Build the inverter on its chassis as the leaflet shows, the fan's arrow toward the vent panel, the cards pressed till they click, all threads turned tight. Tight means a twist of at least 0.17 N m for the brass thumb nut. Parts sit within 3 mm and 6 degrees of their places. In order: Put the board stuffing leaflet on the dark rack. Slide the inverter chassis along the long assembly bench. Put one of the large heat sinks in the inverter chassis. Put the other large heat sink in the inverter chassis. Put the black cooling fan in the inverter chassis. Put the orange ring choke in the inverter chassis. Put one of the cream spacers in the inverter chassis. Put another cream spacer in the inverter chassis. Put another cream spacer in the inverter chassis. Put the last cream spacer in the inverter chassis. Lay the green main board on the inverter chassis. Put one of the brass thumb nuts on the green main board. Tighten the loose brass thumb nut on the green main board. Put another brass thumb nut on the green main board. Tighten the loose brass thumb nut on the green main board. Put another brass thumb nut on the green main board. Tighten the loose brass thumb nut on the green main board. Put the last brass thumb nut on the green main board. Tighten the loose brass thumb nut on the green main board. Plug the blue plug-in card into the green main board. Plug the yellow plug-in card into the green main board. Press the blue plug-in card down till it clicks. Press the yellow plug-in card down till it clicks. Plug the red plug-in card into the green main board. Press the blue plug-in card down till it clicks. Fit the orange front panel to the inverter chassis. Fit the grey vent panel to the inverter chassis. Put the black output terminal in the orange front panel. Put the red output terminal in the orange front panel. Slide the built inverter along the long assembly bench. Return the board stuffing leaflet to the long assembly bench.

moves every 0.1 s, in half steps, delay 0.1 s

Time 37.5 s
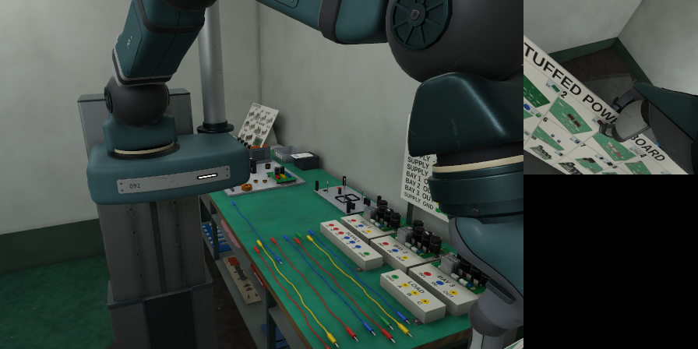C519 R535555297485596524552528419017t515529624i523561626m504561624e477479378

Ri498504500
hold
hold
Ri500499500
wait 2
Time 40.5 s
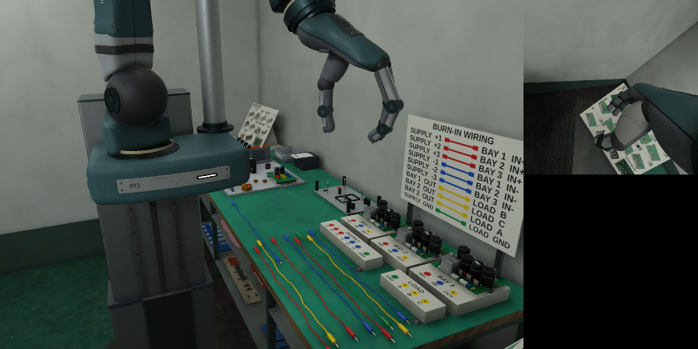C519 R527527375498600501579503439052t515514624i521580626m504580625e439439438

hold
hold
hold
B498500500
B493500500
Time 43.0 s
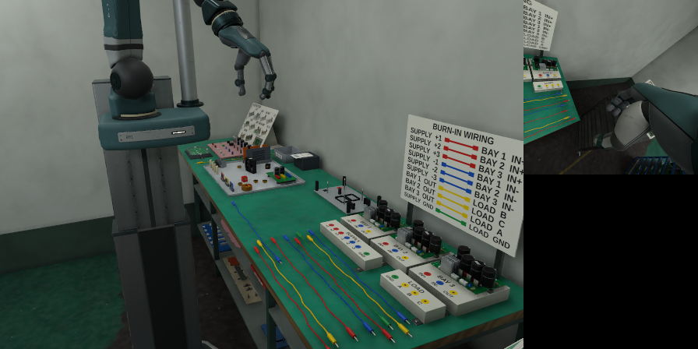C519 R491526473498600502578503437052t515514624i521580626m504580625e405439534

B424500497
B425500498
B426500498
B427500498
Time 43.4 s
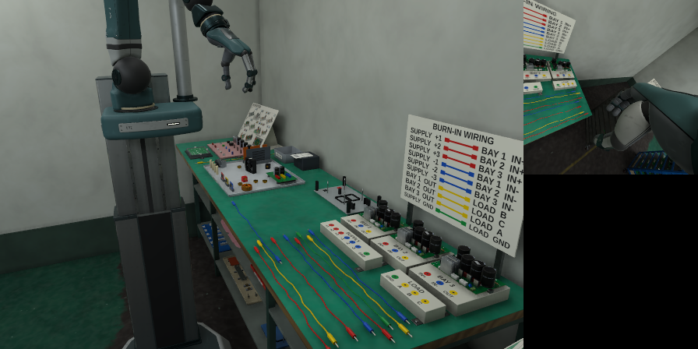C519 R481526503498600502577503437052t515514624i521580626m504580625e395439565

B429500497
B432500498
B435500498
B438500498
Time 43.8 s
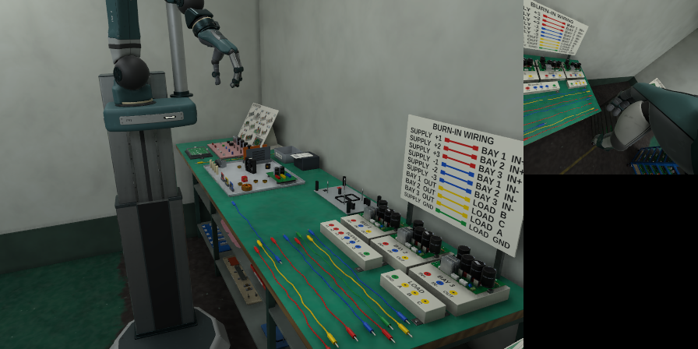C519 R470526534498600502577503436052t515514624i521580626m504580625e384439600

B442501498
B446501498
B450500500
B453500501
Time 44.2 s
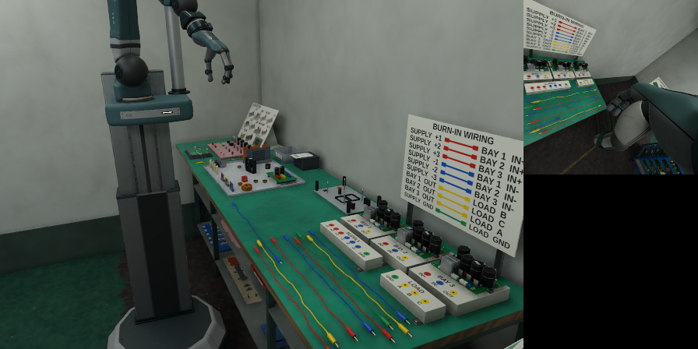C519 R463526553498600502577503436052t515514624i521580626m504580625e379439617

B459500499
B464500498
B469500499
B474500499
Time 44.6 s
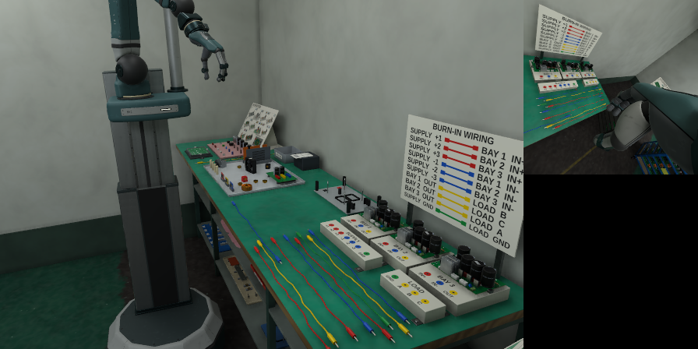C519 R458526569498600502576503436052t515514624i521580626m504580625e373439634

B480500500
B486500500
B491500500
hold
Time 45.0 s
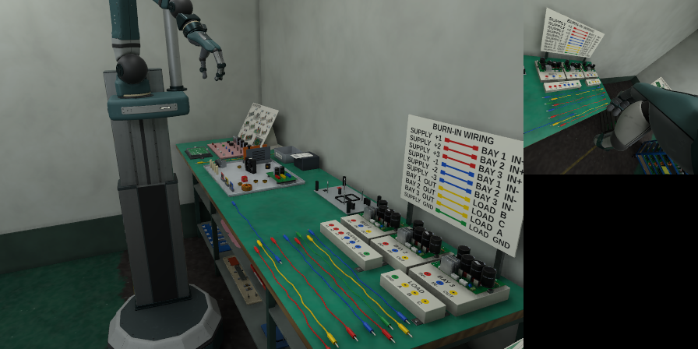C519 R456526577498600502576503436052t515514624i521580626m504580625e371439643

B500500504
B501500509
B500500516
B500500523
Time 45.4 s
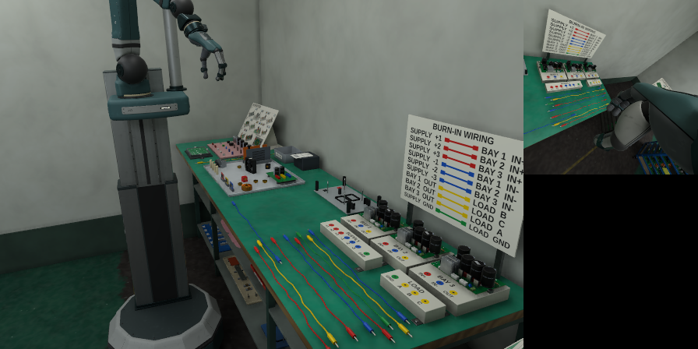C519 R457527578498600502577503437052t515514624i521580626m504580625e371439644

R500500504 B500500529
R500500502500498500500 B500500535
B500500540
B500500546
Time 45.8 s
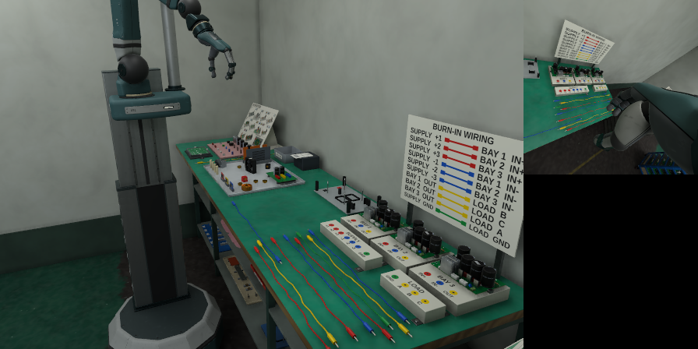C519 R464527587497600502583503444052t515514624i521580626m504580625e372439644

B500500551
B500500556
R500500500 B500500561
R502500500 B500500566
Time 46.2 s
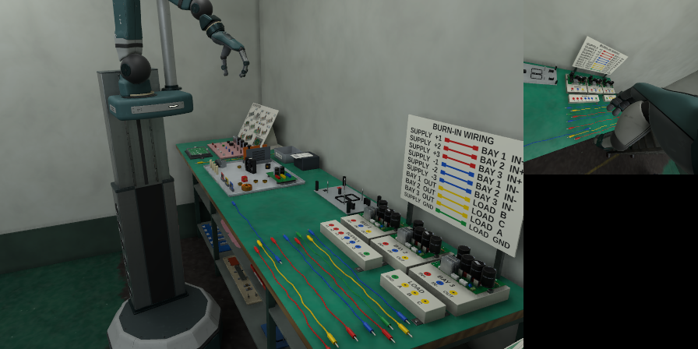C519 R474527603497600501591503458052t515514624i521580626m504580625e374439645

B500500570
B500500574
B500500576
B500500579
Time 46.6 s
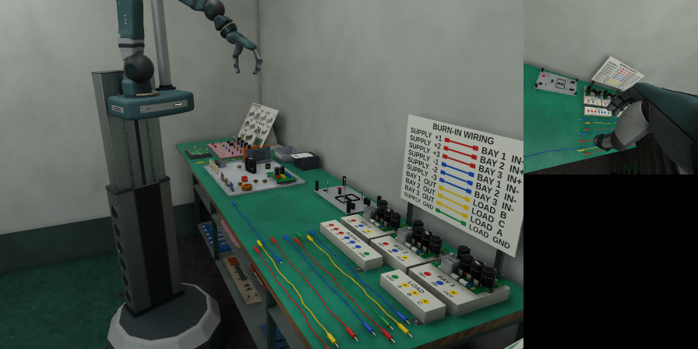C519 R484527627497600501597503478052t515514624i521580626m504580625e376439647

B500500582
B500500585
B500500586
R498500502 B500500587
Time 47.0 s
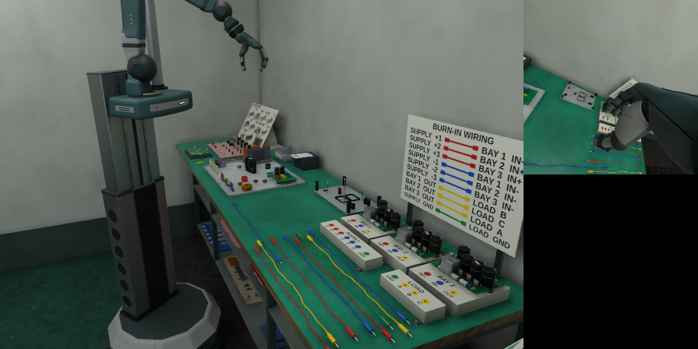C519 R488527656497600500600503502052t515514624i521580626m504580625e379439650

B500500588
B500500589
B500500588
B500500587
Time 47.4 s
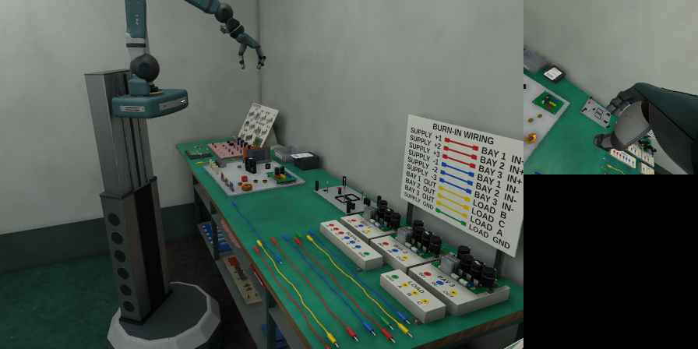C519 R484527688497600499596503527052t515514624i521580626m504580625e380439654

B500500586
B500500585
B500500583
B500500580
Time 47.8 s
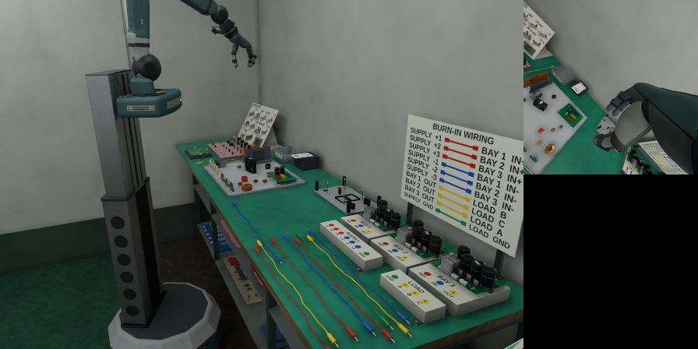C519 R471527720497600498585503553052t515514624i521580626m504580625e381439659

B500500576
B500500573
B500500570
B500500566
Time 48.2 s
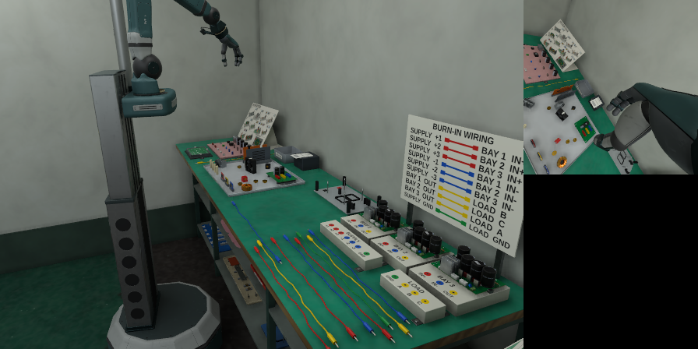C519 R457527739498600498573503568052t515514624i521580626m504580625e381439662

B500500561
R502500498 B500500556
B500500551
B500500546
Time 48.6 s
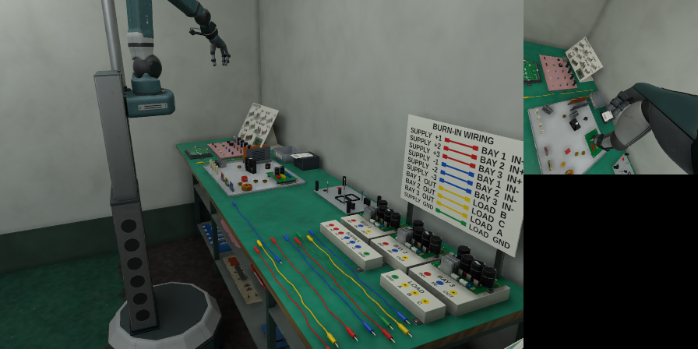C519 R442527754498600497560503580052t515514624i521580626m504580625e380439664

B500500541
B500500535
B500500529
B500500522
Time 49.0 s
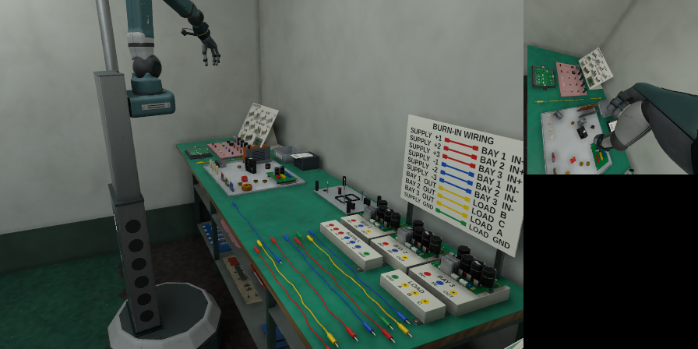C519 R429527763499600497549503587052t515514624i521580626m504580625e379439666

B500500516
R502500498500500500500 B500500510
hold
hold
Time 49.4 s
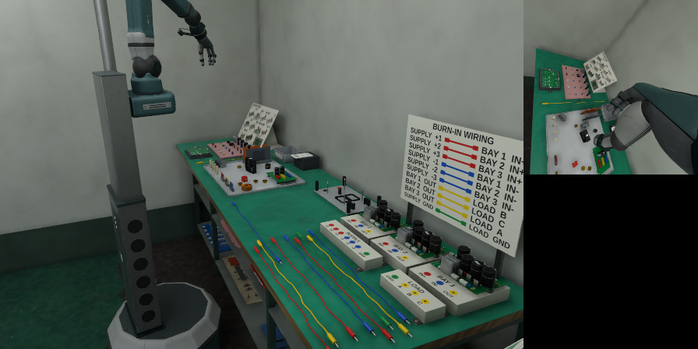C519 R426527765499600497546503589052t515514624i521580626m504580625e379439667

hold
R500502500
R500506500e500508500
R500514500e500516500
R500522500e500524500
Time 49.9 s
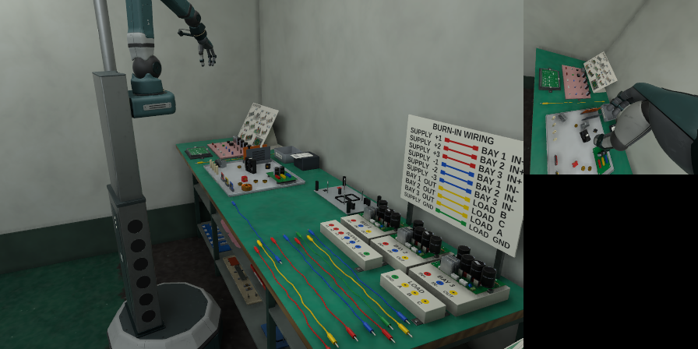C519 R426528765499600497546503589052t515514624i521580626m504580625e379439667

R500528500e500528500
R500534500e500536500
R500542500e500542500
R500548500e500544502
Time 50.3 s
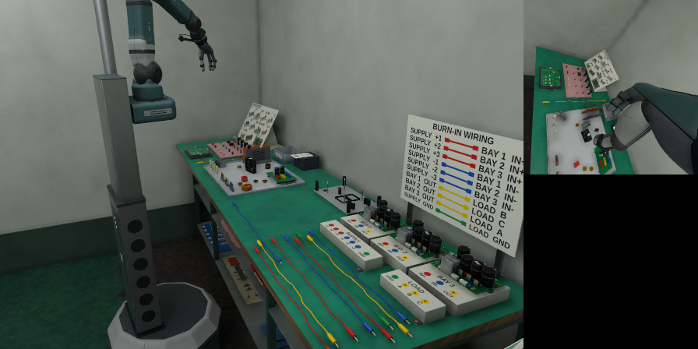C519 R426536765499600497546503589052t515514624i521580626m504580625e379447667

R500552500e502544504
R500550500e502542502
R500546500e500542502
R500542500e500542500
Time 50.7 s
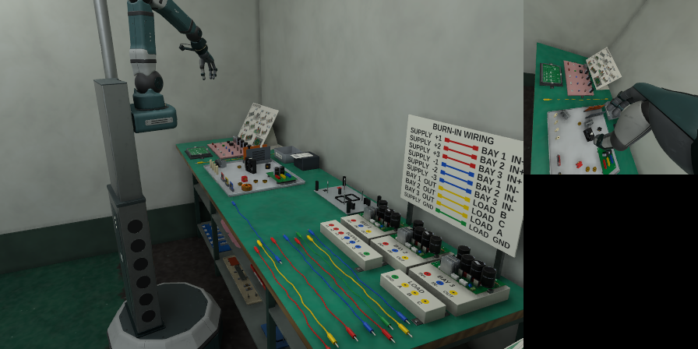C519 R426546765499600497546503589052t515514624i521580626m504580625e379456668

R500542498e500542500
R500540500e500542498
R500540500e500542498
R500542500e500542500
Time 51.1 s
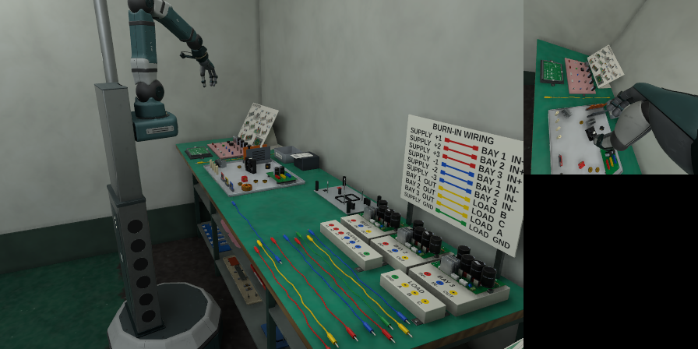C519 R426555765499600497546503589052t515514624i521580626m504580625e379465668

R500542500e500542500
R500542500e500542500
R500542500e500542500
R500540498e500542500
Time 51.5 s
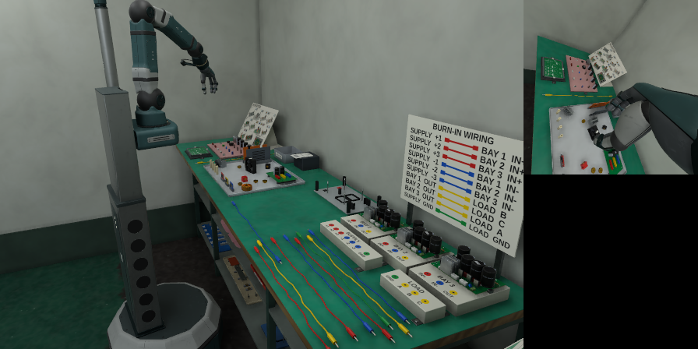C519 R426563765499600497546503589052t515514624i521580626m504580625e379472668

R500540498e500542498
R500542500e500542500
R500544500e500542500
R500542500e500542500
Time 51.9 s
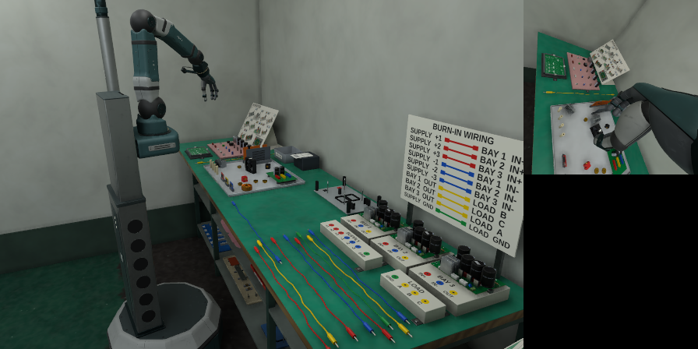C519 R426573765499600497546503589052t515514624i521580626m504580625e379483668

R500540500e500542500
R500538500e500542500
R500542500e500542500
R500542500e500542500
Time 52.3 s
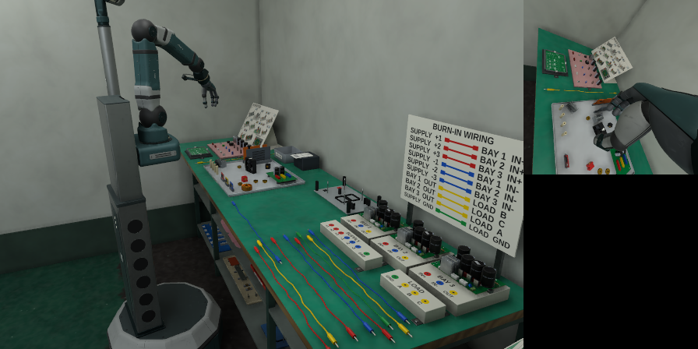C519 R426582765499600497546503589052t515514624i521580626m504580625e379492667

R500540500e500542500
R500542500e500542500
R500544500e500542500
R502540500e500542500
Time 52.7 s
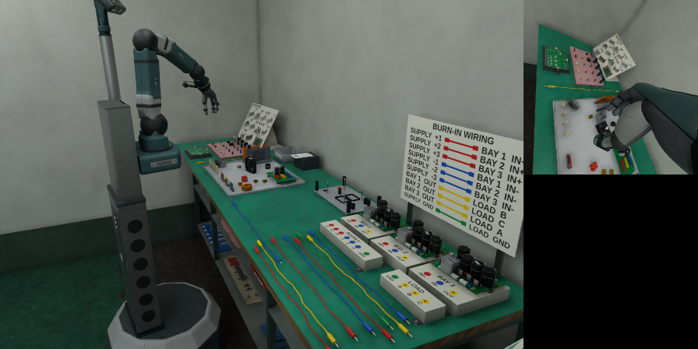C519 R426591765499600497546503589052t515514624i521580626m504580625e379501668

R502540500e500542498
R500544498e500544500
R500542498e500544498
R500540500e500544500
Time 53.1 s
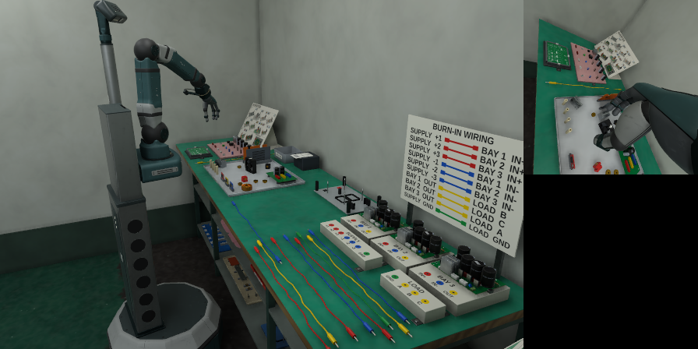C519 R426599764499600497546503589052t515514624i521580626m504580625e379508668

R500544500e500544500
R500546500e500544500
R500544500e500544500
R500542500e500544500
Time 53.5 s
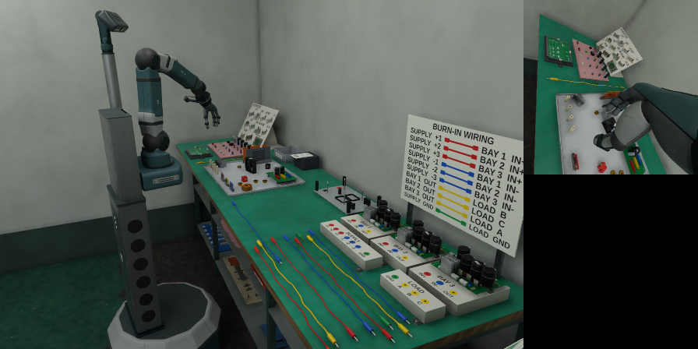C519 R426609765499600497546503589052t515514624i521580626m504580625e379519667

R500540500e500544498
R500534500e498544496
R500526500e498538496
R500520500e498526498
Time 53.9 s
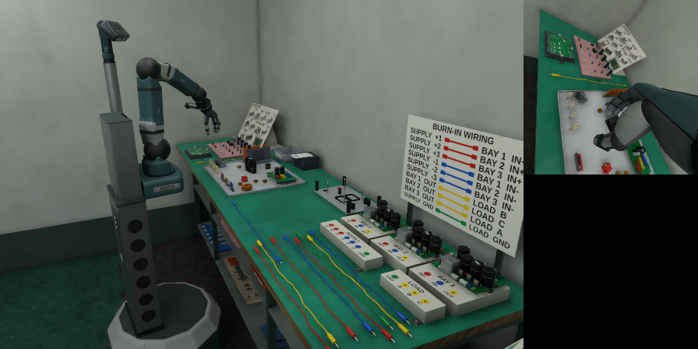C519 R426616765499600497546503589052t515514624i521580626m504580625e379528667

R500514500e500512500
hold
hold
hold
hold
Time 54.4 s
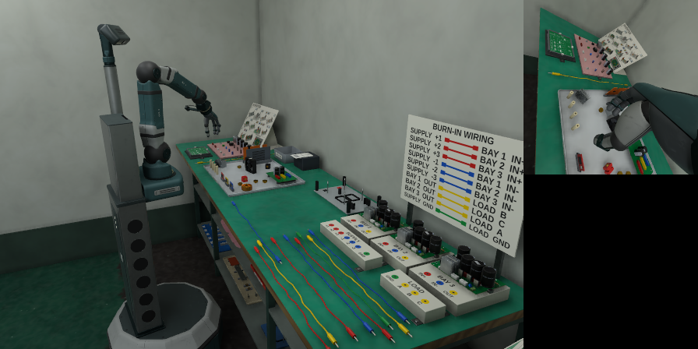C519 R426618765499600497546503589052t515514624i521580626m504580625e379530667

Rt505502501i500504500m500501500
Rt529516499i501519498m500512502
Rt550539487i503541489m500538499
Rt550560469i504548481m500558487
Rt522569456i504542476m501557476
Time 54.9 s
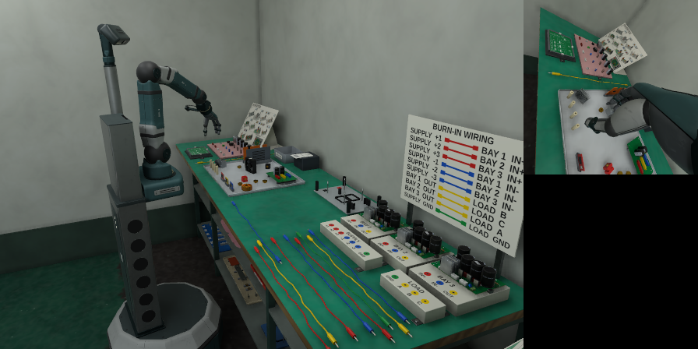C519 R426618765499600497546503589056t564546614i524618617m504616625e379530667

Rt492558460i503523483
Rt485534475i502511489m501514489
Rt493511491i499500500m500502499
Rt497494505i494478517m499481514
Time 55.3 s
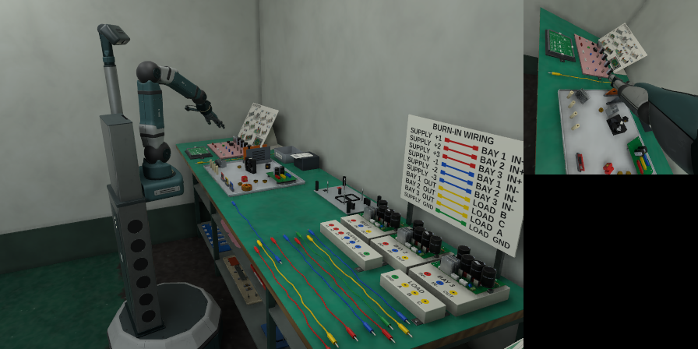C519 R426618765499600497546503589029t561601575i526641600m505651605e379530667

Rt493479513i490445529m499427518
Rt481465513i493419522m501400484
Rt470456502i497428508m502418456
Rt470462496i500457498m503462452
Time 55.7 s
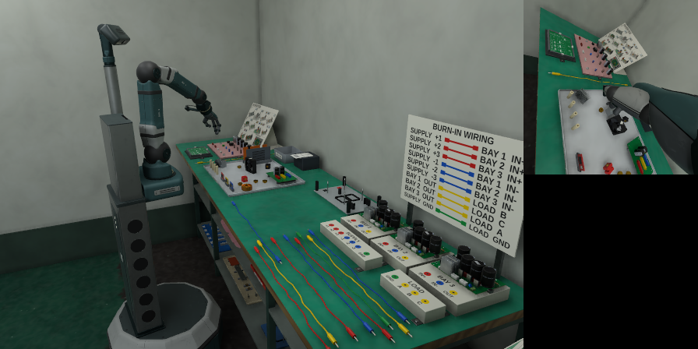C519 R426618765499600497546503589000t543571588i517566628m505551599e379530667

Rt480475493i500486497
Rt489488495
Rt496497496i501496499
R513502493500504500500t497499498
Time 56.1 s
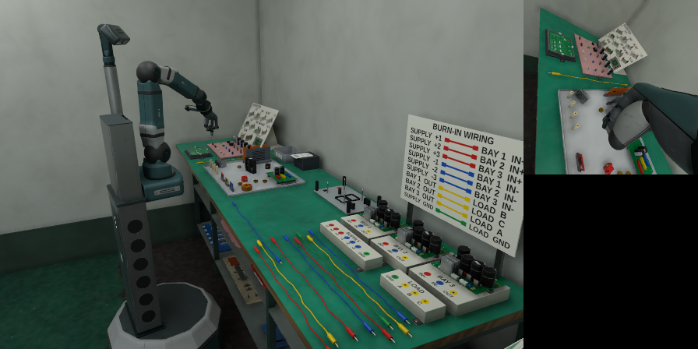C519 R426618765499600497546503589000t523545582i517549625m506543575e379530667

R533506480502510500500t499499498
R557512464502518498500
R580516449502524498500t499500499
R596518440502528496500
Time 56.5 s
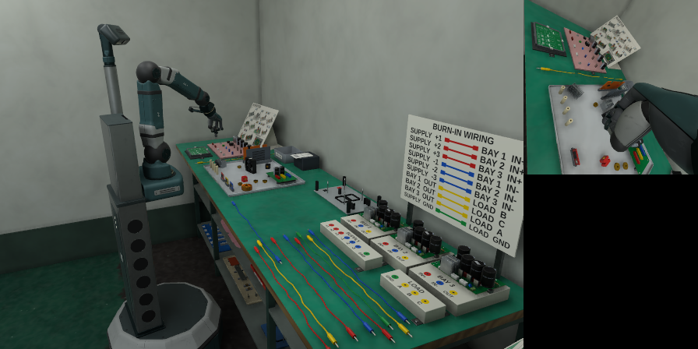C519 R434620760499600499554502584000t522544580i518548625m506543575e379530667

R602520437502530496500
R605520435502530496500
R605522433502530496500
R605522433502528494500
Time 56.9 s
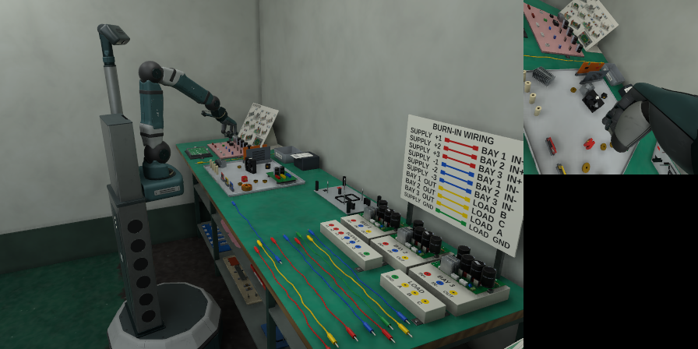C519 R457624746501600501573499568000t521544580i518548625m507543575e382530669

R605520433502528494500
R607520433502528494500
R607520431502526496500
R605522431500524496500
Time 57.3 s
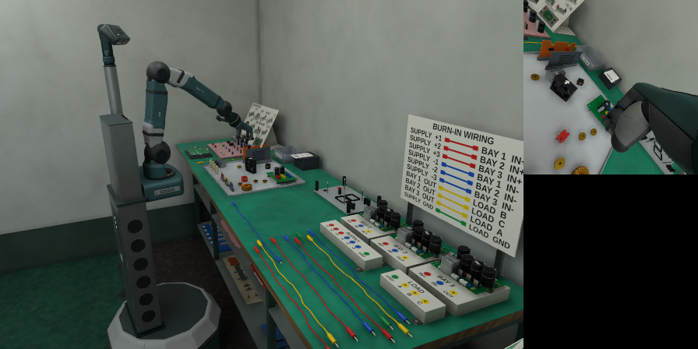C519 R478629733504600503585495553000t521544580i518548625m507543575e390531673

R605522431502524494500
R605522433502522494500
R603522433500522494500
R603522433500520494500
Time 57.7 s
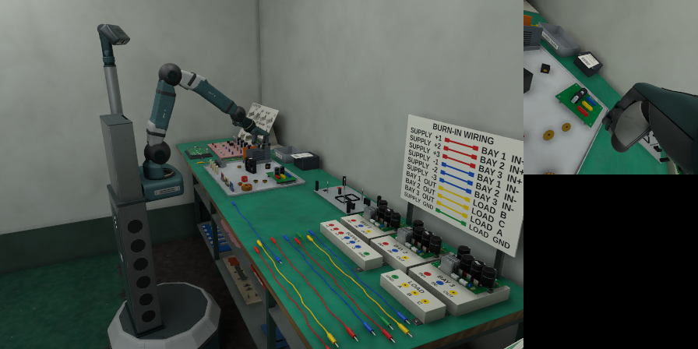C519 R497632722507600503591493540000t521544580i518548625m507543575e399533676

R603524433500520494500
R603524433500518494500
R601524434500518494500
R601524434500516494500
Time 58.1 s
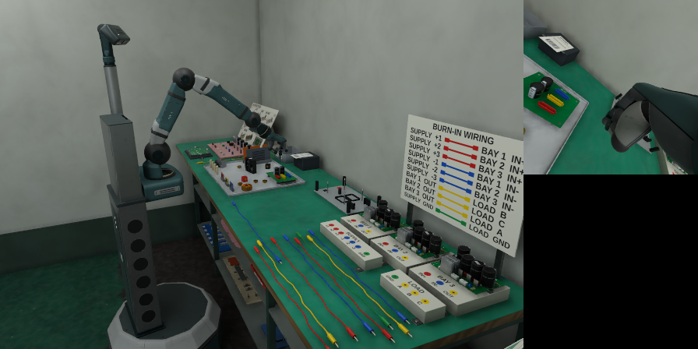C519 R518637709510599503596490527000t521544580i518548625m507543575e413538676

R601526434500516494500
R601528434501516492500
R601528434501514492500
R598528436500512494500
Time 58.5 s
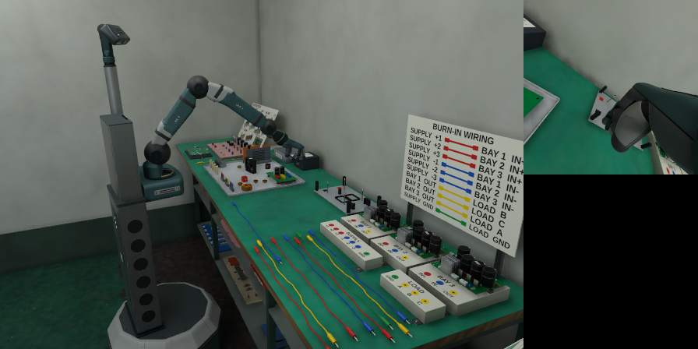C519 R541643694515599502598485515000t521544580i518548625m506543575e432549674

R598530436500512494500
R598532436501512492500
R600532436501512492500
R596538440500510494500
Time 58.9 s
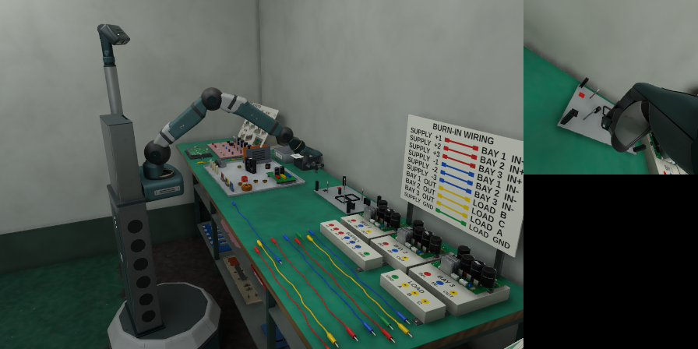C519 R559649683518598501598482507000t521544580i518548625m507543575e442559671

R590548444500508494500
R579554451500508496500
R563556460500506496500
R544550471
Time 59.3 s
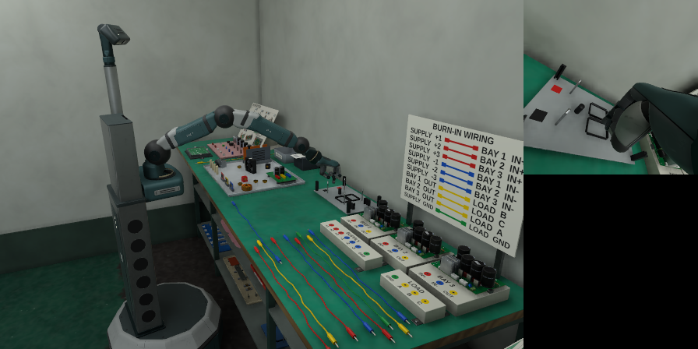C519 R578660671520598500598480500000t521544580i518548625m507543575e457582667

R529536482498502498500
R517520491
R506508496
hold
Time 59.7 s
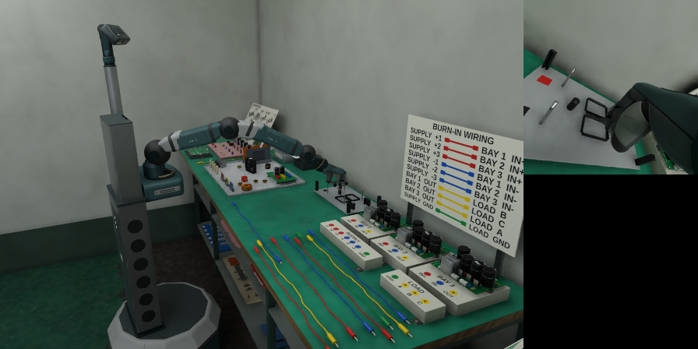C519 R582665669520598500598480500000t521544580i518548625m507543575e460590666

hold
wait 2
R500512502
R498526506
R497536508500500500500
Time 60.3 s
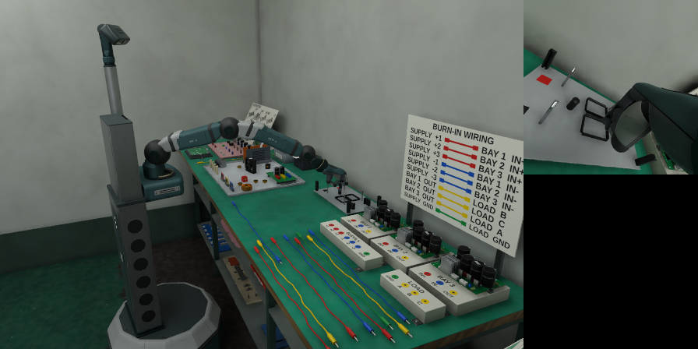C519 R582666669521598500598479500000t521544580i518548625m506543575e460591666

R497536508
R498530506
R498520504500500500500
R498510502
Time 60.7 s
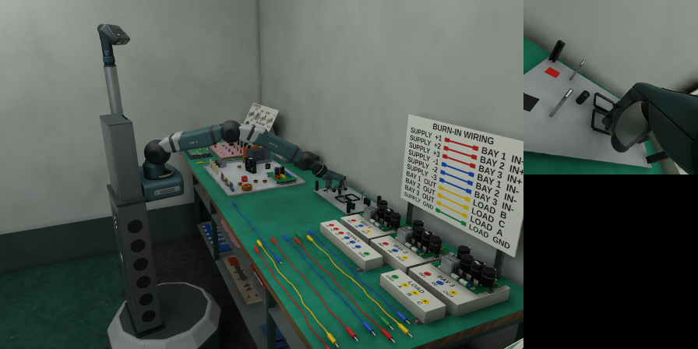C519 R582673670521598500598479500000t521544580i518548625m507543575e461594666

hold
R500500500
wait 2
R500502500
hold
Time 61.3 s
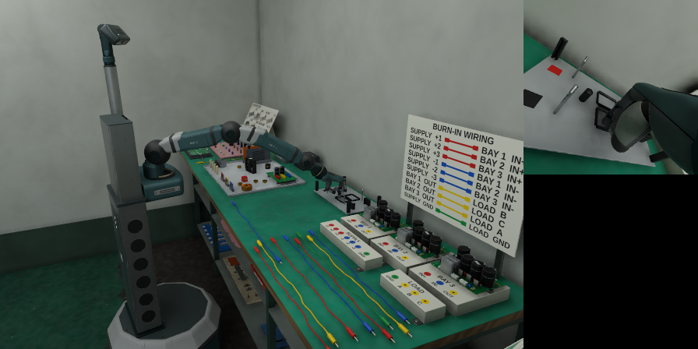C519 R582675670521598500598479500000t521544580i518548625m507543575e461595666

R500504500
hold
R500504500
hold
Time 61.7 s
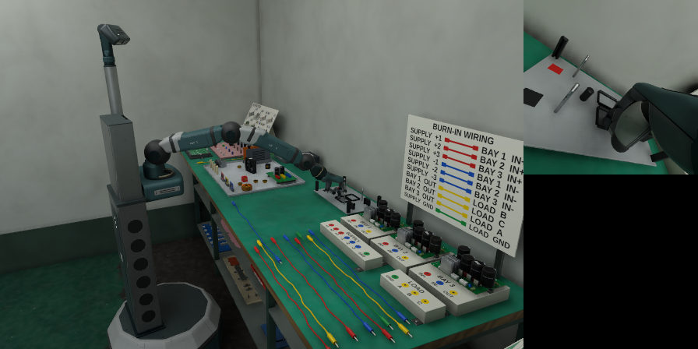C519 R582675670521598500598479500000t521544580i518548625m507543575e461595666

R500504500
hold
R500506500500500500500i499500500
R500508500
R500510500
hold
R500500500500500500500
hold
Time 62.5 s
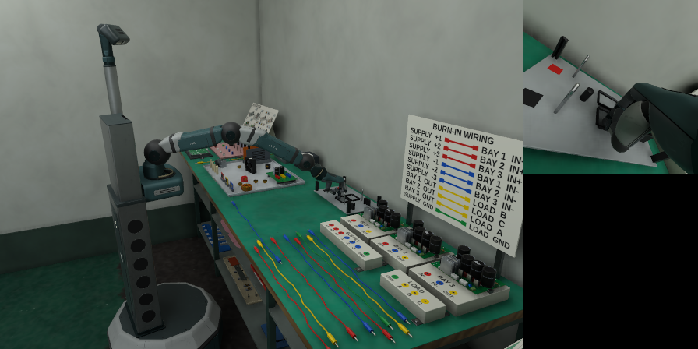C519 R582675671521598500598479500000t521544580i517547624m507543575e461595666

Ri499501500
Ri500501500
hold
hold
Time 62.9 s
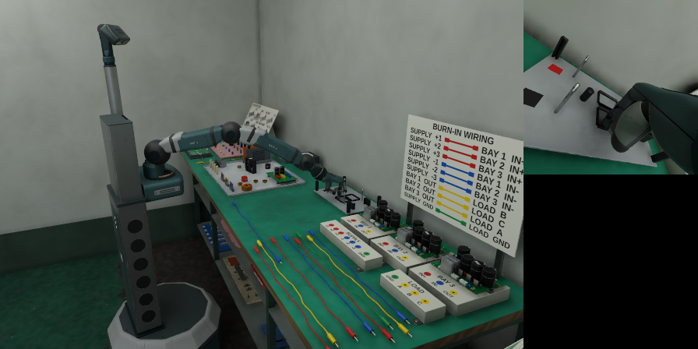C519 R582676670521598500598479500000t521544580i518546624m506543575e461595666

R494500498i500502501
R486500497i500502501
R474500492
R463502490500502500500
R451504487i500497499
